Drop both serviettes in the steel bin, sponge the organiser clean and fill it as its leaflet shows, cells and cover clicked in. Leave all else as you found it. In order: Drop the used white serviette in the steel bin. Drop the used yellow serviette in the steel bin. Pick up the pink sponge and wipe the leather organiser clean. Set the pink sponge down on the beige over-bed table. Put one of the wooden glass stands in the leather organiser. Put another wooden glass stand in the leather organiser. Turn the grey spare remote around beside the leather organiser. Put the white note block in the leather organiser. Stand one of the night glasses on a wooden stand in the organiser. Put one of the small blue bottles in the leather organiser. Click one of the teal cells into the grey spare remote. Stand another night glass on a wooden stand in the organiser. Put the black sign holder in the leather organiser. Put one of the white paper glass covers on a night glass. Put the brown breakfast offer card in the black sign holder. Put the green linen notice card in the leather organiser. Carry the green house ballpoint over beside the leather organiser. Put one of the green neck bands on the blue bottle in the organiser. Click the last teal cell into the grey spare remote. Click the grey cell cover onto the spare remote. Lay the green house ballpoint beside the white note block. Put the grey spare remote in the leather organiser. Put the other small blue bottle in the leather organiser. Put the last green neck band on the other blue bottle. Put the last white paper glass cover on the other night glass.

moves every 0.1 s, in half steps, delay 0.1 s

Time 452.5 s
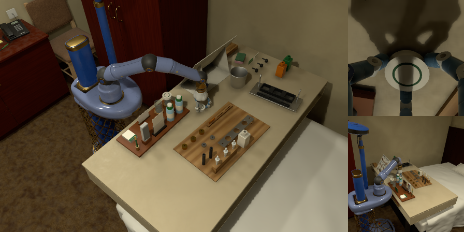C548 R524862589501600500555499416053t500466646i531518647m469518646e454760578

R465422495501494502500
R456414495501492502500
R450412496501492502500
R452416495501494502500
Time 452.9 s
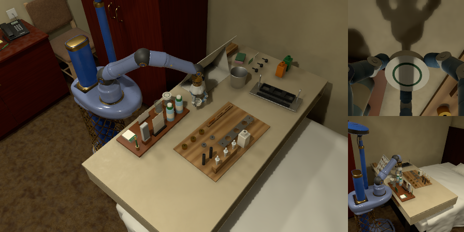C548 R517847588501600500558499419053t500466646i530518647m469518646e445748576

R456424493501494502500
R461436495501494502500
R462444497501494502500
R456454495499492503500
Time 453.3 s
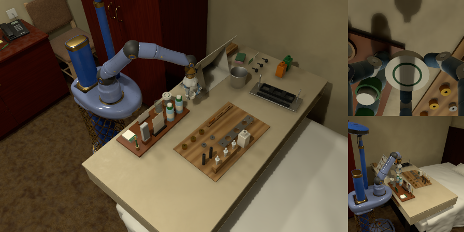C548 R508830587501600500562499421053t500467646i530518647m470518646e433736577

R447466495499492503500
R434478494501490502500
R422488492501488502500
R406502491501486502500
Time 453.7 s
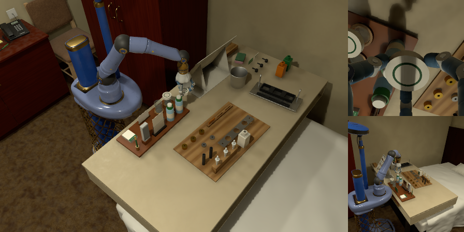C548 R497823586501600500567499425053t500467646i530518647m470518646e422728578

R397514488501486502500i494495498m506497499
R394528487501484502500
R397538488501484502500
R409544492501486502500
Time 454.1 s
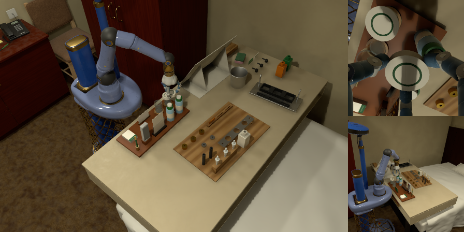C548 R476826584501600500574499433053t500467646i530517646m470518646e406720584

R425542493501490502500
R449532494501492502500
R469518494
R484508498
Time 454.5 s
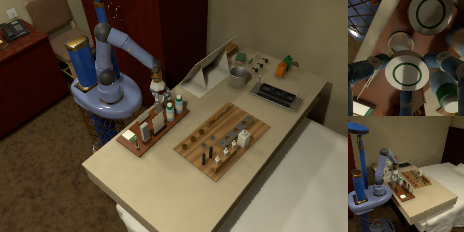C548 R459834582501600501580500440053t500467646i531517646m470518646e398718589

hold
hold
R500500500
R500502500498498501500
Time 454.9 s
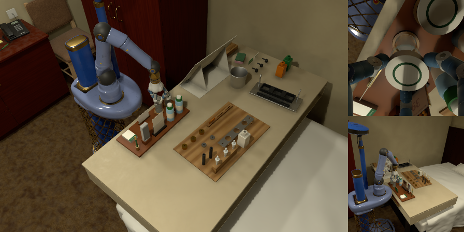C548 R457835582500600501580500440053t500467646i531517646m470518646e398717589

R500506504490500502500
R498510512480500504500
R498514516476500504500m505496498
R499518513477500503500
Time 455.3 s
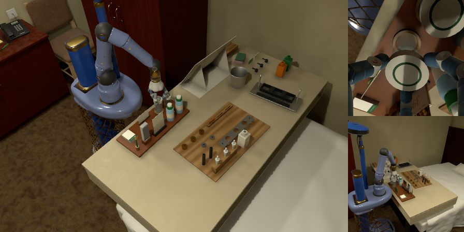C548 R457837584498600491580496441053t500467646i531517646m470518646e399718590

R501518506485500500500
R501516502e516506487
R499510498
R499506492
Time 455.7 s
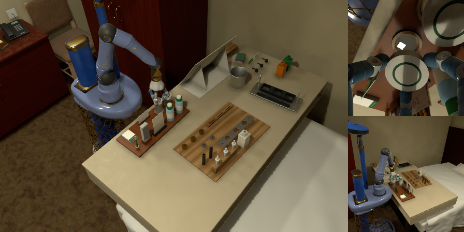C548 R457841585497598482580492441053t500467646i530517646m469518646e404719589

R499502492506500499500
R497502493511500500500
R499502492516500497500
R499504494520500496500
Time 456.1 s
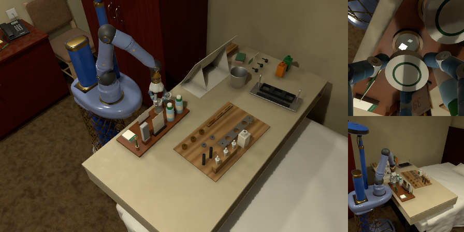C548 R457841583498599488580494441053t500467646i530517646m469517646e404719587

R498506496517500495500
R499508498514500496500
R501510502
R501510502
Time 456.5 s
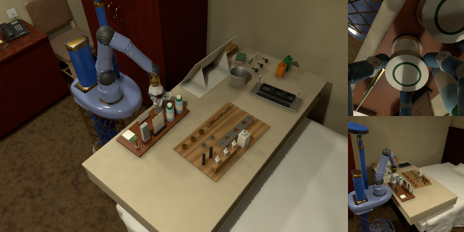C548 R457843583501600499580499440053t500466646i531517646m469518646e402719584

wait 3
Rt500503499i497498499m503498499
Rt500501500i499500500m500500501
Rt500499500i501500500m499500500
Rt500498500i502501500m499501500
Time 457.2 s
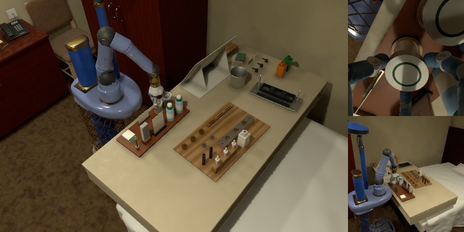C548 R457844583501600499580499440054t500466646i531517646m469518646e403720583

Rt500497500i502501500m498501500
Rt500497500i502501500m498501500
Rt500492500i506504500m493504500
Rm495503500
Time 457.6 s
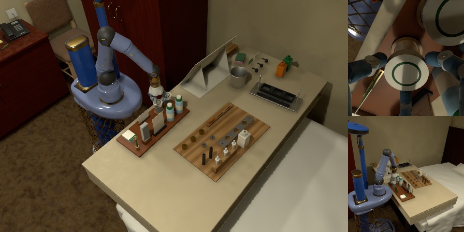C548 R457844583501600499580499440059t500463647i533518646m467519646e403720583

hold
hold
Rt500499500i501501500
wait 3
R500496500
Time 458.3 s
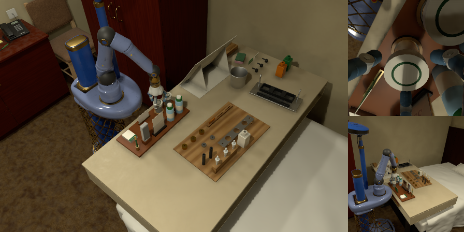C548 R457844583501600499580499440072t500456647i538522646m462522646e403720583

R500488500
R500476500
R500460500
R500440500
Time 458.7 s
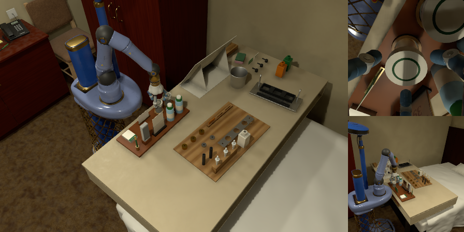C548 R457840583501600499580499440072t500456647i538522646m462522646e401719585

R500422500
R500406500503500501500
R500394500t500497500i502502500m497502500
R500388500t500492500i507504500m493505500
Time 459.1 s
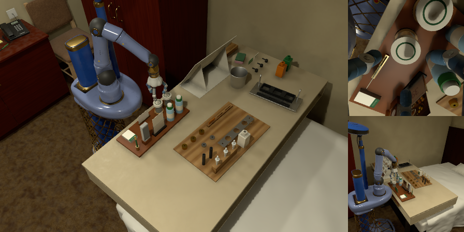C548 R457822583501600500580499440072t500456647i538522646m462522646e391716598

R500392500t500487500i512507500m488507500
R500404500t500489500
R499422498502500504500
R499444498
